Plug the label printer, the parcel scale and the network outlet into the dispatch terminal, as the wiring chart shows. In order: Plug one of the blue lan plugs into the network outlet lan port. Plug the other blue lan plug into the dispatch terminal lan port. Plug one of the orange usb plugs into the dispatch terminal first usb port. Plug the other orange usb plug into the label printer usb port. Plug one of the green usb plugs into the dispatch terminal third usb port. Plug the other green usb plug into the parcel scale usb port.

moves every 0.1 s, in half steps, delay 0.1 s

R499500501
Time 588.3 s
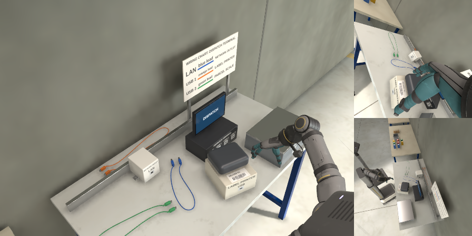C540 R575724453500600500407500537081t513490603i518589604m503590605e599697371

hold
Re485490498
hold
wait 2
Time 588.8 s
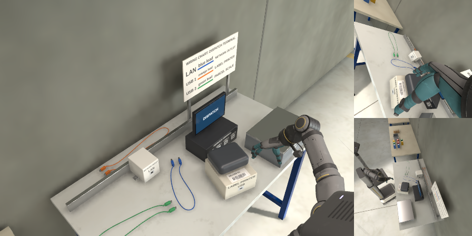C540 R576724453500600500407500537081t513490603i518589604m503590605e598696371

hold
hold
B501497495
B505488483
R497500503 B509476466
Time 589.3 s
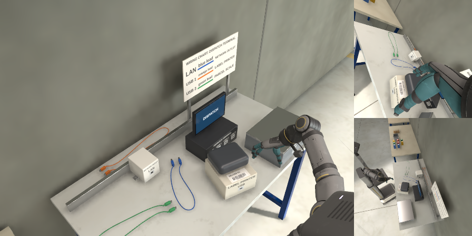C540 R577724454500600500408500539081t513490603i518589604m503590605e598696372

B513464450
B515456438
B516450429
B517448425
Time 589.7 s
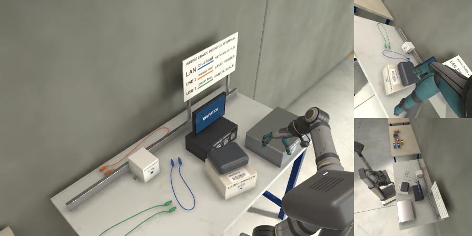C540 R593724471500600500415500553081t513490603i518589604m503590605e600696386

B517448427
B516453434
B513461445
B510472459
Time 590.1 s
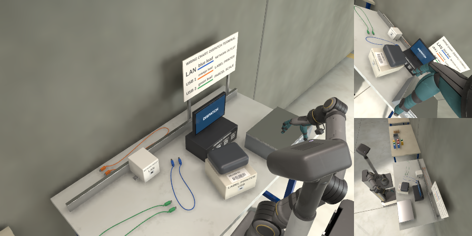C540 R616725487500600500427500568081t513490603i518589604m503590605e606696401

B506484476
hold
hold
hold
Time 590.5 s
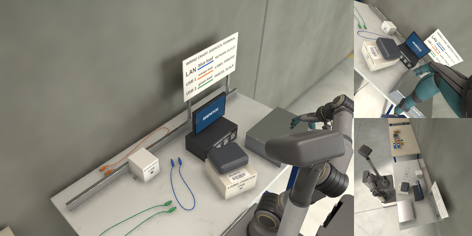C540 R621724489500600500430500571081t513490603i518589604m503590605e608696404

hold
hold
R488504514499512501500t500505501i500495501m500494500
R473508527497526503500t500511501i500489501m500489500
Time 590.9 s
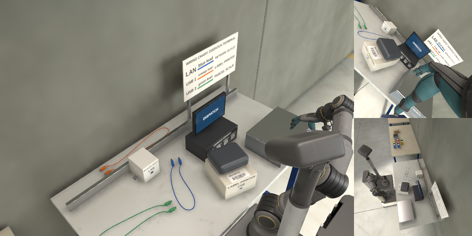C540 R621724489500600500430500572081t513491604i518588605m503588605e608696404

R453514546496542501500t500511501i500488501m500488500
R436520564494554503500t500512500i500489500m500488500
R423526576494560503500t500511500i500489500m500488500
R417534584494566505500t500511500i500489500m500488500
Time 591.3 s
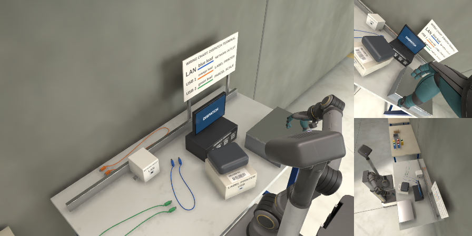C540 R614726495499600498447501585058t513504605i518574606m503575605e603693405

R414540590497568506500t500512500i500489500m500488500
R412544594497570506500t500511500i500488500m500488500
R411550598498570507500t500510500i500487500m500488500
R411556601500570508500t500510500i500488500m500488500
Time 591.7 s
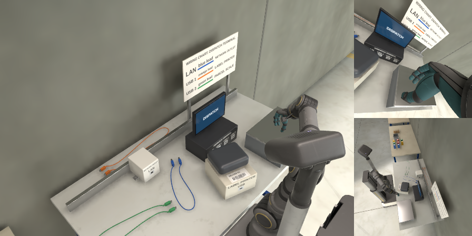C540 R601732509495600496480503598030t513517605i518560606m503560605e591688409

R410564604502568509500t500510500i500493500m500494500
R412570605504568510500t500504500i500496500m500495500
R410580606507568510500t500504500
R413590607509566513500t500503499i500496499m500498499
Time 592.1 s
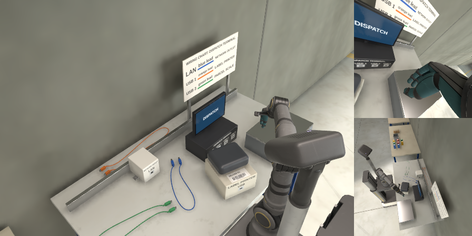C540 R585743526488599500521503598012t513526605i518550606m503550606e575687424

R415598608512564513500t501510497i500493497m500496498
R420602608514562515500t500502500i500500499m500500499
R426604603514558515500m500501501
R433604596514554515500m500502501
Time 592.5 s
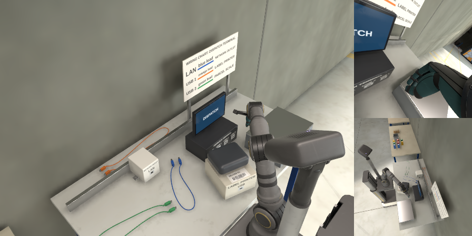C540 R573759543482598510553501585006t513530604i518548604m503549605e559693440

R447604576514544512500
R462600556511532509500
R477590534508522506500i500500501
R488574519504514504500
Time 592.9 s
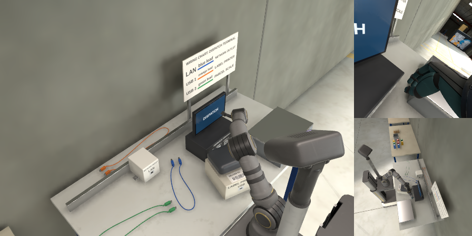C540 R566775554480596519569500572008t513529605i518550605m503550605e548704451

R494548508503508503500
hold
R500508500
R500502500
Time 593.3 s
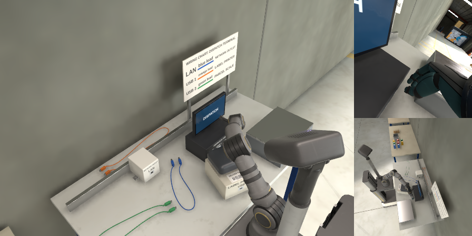C540 R565781555479596521571500570008t513529605i518550606m503550605e546707453

hold
hold
R501516501t500506500i500494500m500495500
R501530501
R504542502t500506500i500493499m500495500
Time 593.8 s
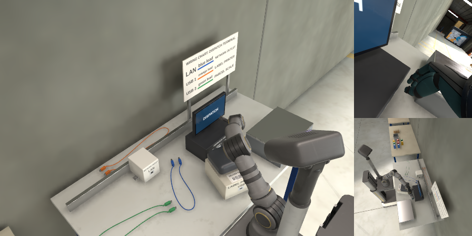C540 R565781555479596521571500570006t513530605i518549606m503549605e546707453

R501540501i500496499m500499500
R495530510t500506498i499494498m500498499
R485518516t501514494i499490496m500496498
R478508523t502514494i499489496m500495498
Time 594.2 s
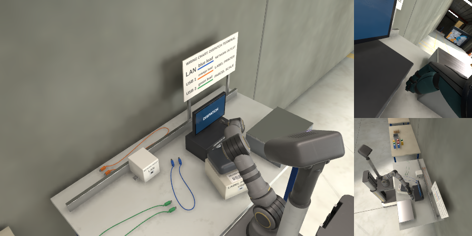C540 R565788555479596521571500570000t512535605i518543605m503544605e545710456

R473502527t501504499i500496499m500499500
R472500528t502502499
R463500534t502503499i500499499
R457500539
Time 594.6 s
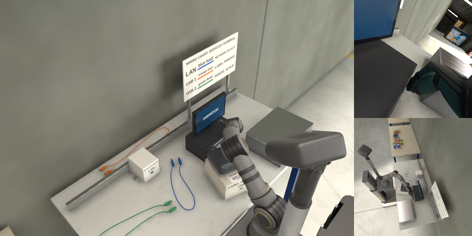C540 R564788557480596520572500569000t511535605i517540605m503543605e544713457

R453502540t502505498
R450502540i501500500
R449502539
R446502539t501504499
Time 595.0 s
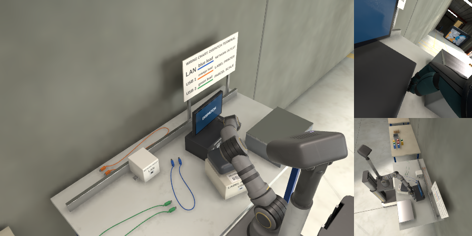C540 R561788562480596520572500569000t511535604i517541605m503543605e543718460

R446502539
R445502537
R448502534t501503499
R452502528t501503499
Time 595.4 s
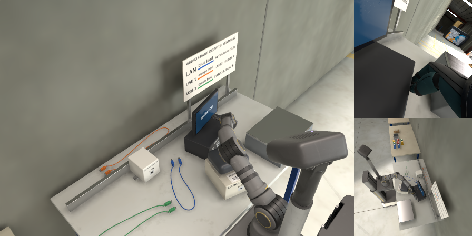C540 R557788567481596520573500569000t511536604i517544606m503543605e542722463

hold
Rt501506498i501492497m500498499
Rt502513495i500486495m500496498
Rt503519492i499482493m501494497
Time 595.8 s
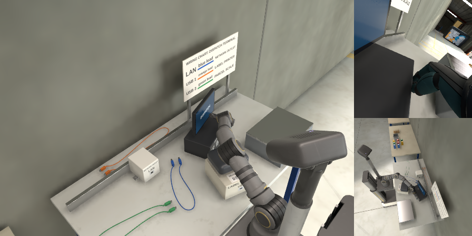C540 R554788569481596521573500569000t512537603i518546606m503543605e542723464

Rm501494497
R474502505i498482492
Ri499481492
R480504502t503514493
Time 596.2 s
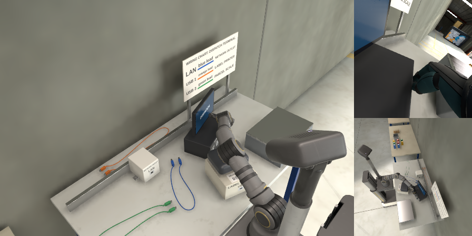C540 R554788569481596521573500569000t512542602i517547607m504543605e542723464

R494502497500498500500t502505497i500488495m500501499
R506496489500500500500t501488502i501504499m500511501
R512480486t500476502i501514499m500518501
R515460484t500476502i500518499
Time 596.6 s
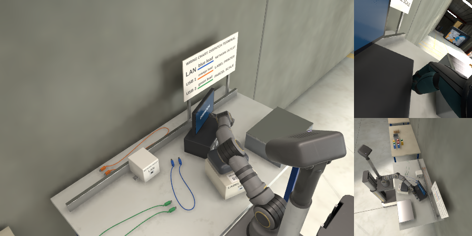C540 R554788568481596521572500569000t513537603i518549606m504549605e542722463

R512434486499500501500t500483501i500514499m500511500
R496418484496502504500i500505499
R472404469490504512500
R443400449485508519500i500499500e499454460
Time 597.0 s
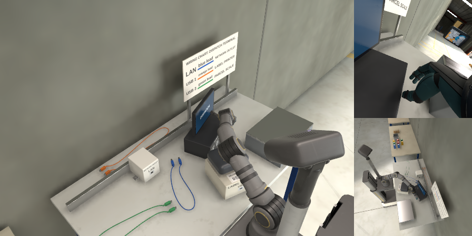C540 R555778566480596520573501569034t513517605i518563605m504563605e543716459

R411408430482512522500
R386424417481516520500
R371442407484520512500
R366460398490524504500
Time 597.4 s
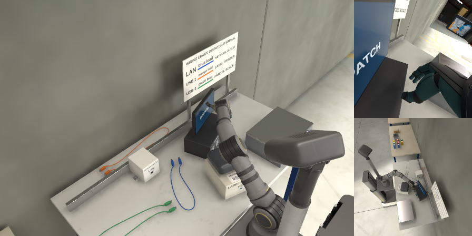C540 R544766557471595515576513564035t513516605i518563605m504563605e542710453

R370488388496528493500
R376516380502530485500
R378546384508528482500
R374566395515522481500
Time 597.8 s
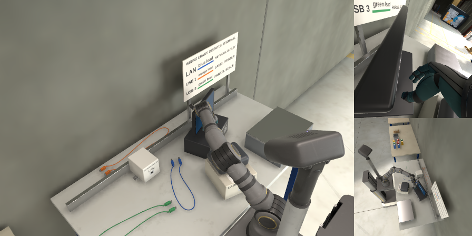C540 R524762541474595515584515553035t513516605i518563605m504563605e533709441

R367578413523514484500
R362582426529508487500
R361582437532502490500
R367580443533498494500
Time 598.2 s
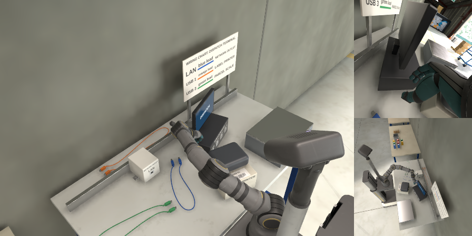C540 R504773526484595527589502545035t513516605i518563605m504563605e521717429

R386582453530496497500
R410582461524494500500
R440580473517496501500
R465570486511498500500
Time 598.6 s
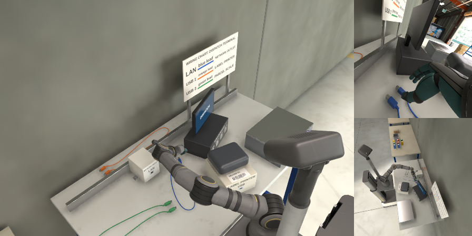C540 R484787518486589543589491546035t513516605i518563605m504563605e512733421

R483548494
R494526497
R500510500
hold
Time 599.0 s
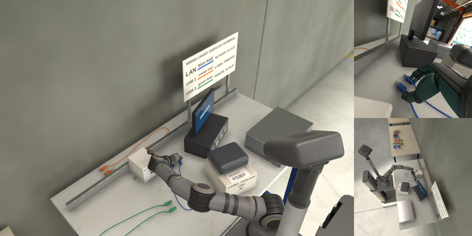C540 R481794517486587547588489546035t513516605i518563605m504563605e511737420

hold
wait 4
R503498503
hold
hold
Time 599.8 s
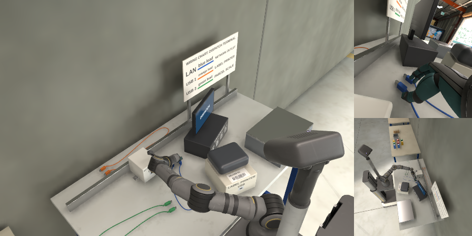C540 R481794517486587547588490546035t513516605i518563605m504563605e511737420

R510502502t500506500i500496500m500495500e500502489
R516504499500498503500
R520508498i500496500m500495500
R518508499t500504499m500499500
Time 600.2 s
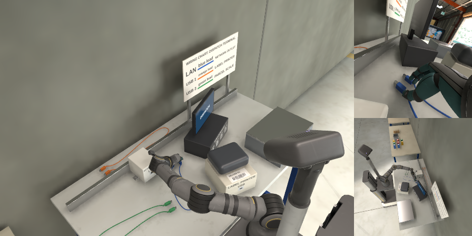C540 R482795517485587546588490546026t513520605i518559605m504559605e511737420

R514518501500498500500t501510498i500494499m500497499
R508528500t500502500i500499500m500499500
R504532502t500497500
R501530501t499495501
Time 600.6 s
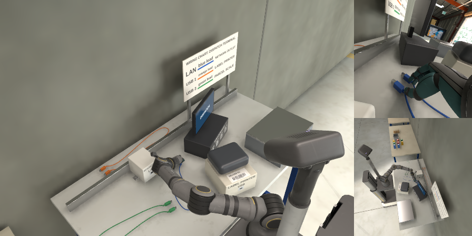C540 R484798516485587546588490547019t513525604i518556605m504557605e511738418

R497520511
R491512519
R487504528
R486502532
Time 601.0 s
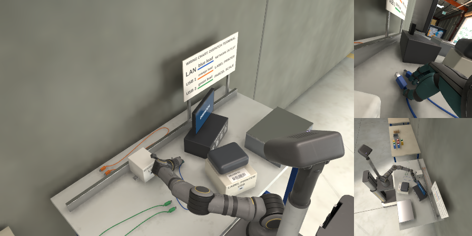C540 R483801519485587546588490547023t512522605i518557605m504557605e511740421

R487500528
R491500522
hold
R500500503
